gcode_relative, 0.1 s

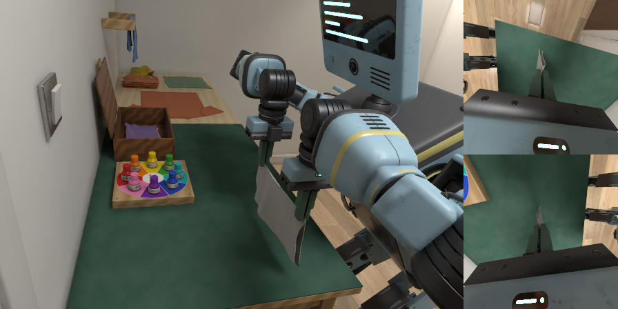R 377 -68 172, 0 0 -100, -100 -9 0, 2. L 359 156 171, -1 0 -100, 100 8 -1, 2. Base. Camera 642 636 551, -22 -87 -44, -98 19 11

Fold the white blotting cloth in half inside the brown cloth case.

T1 G91 G1 X0.1 Y0.2 Z1.5 A0.0 B0.0 C0.0 S3.2
T2 G91 G1 X0.3 Y-0.1 Z1.3 A0.0 B0.0 C0.0 S3.4
